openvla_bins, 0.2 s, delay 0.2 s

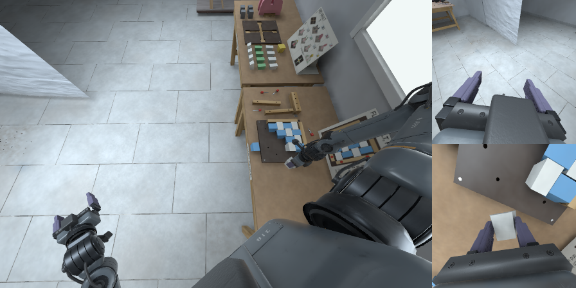R 450 109 846, 0 36 93, 82 -54 21, 47. L -508 230 522, -72 -35 60, 66 -62 43, 94. Base. Head -36 69. Camera 926, 0 -36 -93

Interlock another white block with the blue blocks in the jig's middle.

121 89 143 128 142 166 100 128 128 128 128 128 128 255 128 128 128 128 128
